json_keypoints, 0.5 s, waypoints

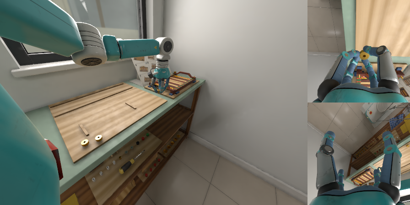R 443 -61 395, 0 0 -100, 0 100 0, 126, tips 0 -73 123, 72 0 123, 0 72 123, -72 0 123. L 546 370 90, -1 0 -100, -74 67 1, 12, tips 0 23 123, 5 0 122, 0 -2 123, -19 0 122. Base. Head 42 32. Camera 142 60 331, 63 57 -53, 67 -74 0
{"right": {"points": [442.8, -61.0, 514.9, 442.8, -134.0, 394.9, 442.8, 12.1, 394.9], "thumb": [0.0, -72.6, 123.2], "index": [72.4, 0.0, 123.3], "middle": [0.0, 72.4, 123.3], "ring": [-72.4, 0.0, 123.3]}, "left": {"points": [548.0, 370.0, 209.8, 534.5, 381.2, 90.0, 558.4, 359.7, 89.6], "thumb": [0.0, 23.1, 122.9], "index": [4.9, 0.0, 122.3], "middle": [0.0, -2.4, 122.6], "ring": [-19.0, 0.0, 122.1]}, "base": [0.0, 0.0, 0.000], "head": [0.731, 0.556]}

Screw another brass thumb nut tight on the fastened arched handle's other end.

{"right": {"points": [443.9, -61.1, 514.5, 443.8, -134.1, 394.5, 443.9, 12.0, 394.6]}, "left": {"points": [548.9, 370.0, 209.5, 539.7, 377.1, 89.6, 554.5, 363.8, 89.3], "thumb": [0.0, 6.2, 114.9], "index": [-15.0, 0.0, 107.2], "middle": [1.0, 17.5, 108.5], "ring": [0.0, 7.0, 112.1]}, "base": [108.6, 0.0, 0.000], "head": [0.730, 0.556]}
